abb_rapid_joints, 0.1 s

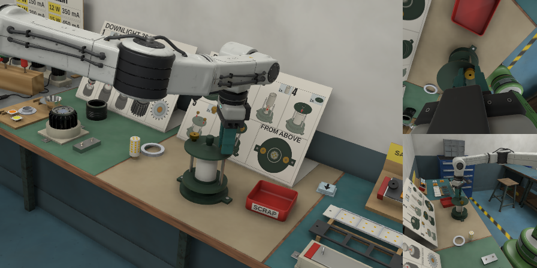R joints 85 84 -97 70 -94 82 -139, 724 -418 1006, 0 0 -100, -82 -57 0, 24. Torso joints 522. Camera -275 -771 1552, 83 35 -44, 43 -90 10
MoveAbsJ [84.6,83.9,-96.6,69.7,-93.5,81.7,-138.8], vmax, fine, tool0;
g_MoveTo 24.2;
Set_torso [522.2];

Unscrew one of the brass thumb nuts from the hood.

MoveAbsJ [84.6,84.3,-97.2,69.8,-93.0,81.3,-160.0], vmax, fine, tool0;
g_MoveTo 35.2;
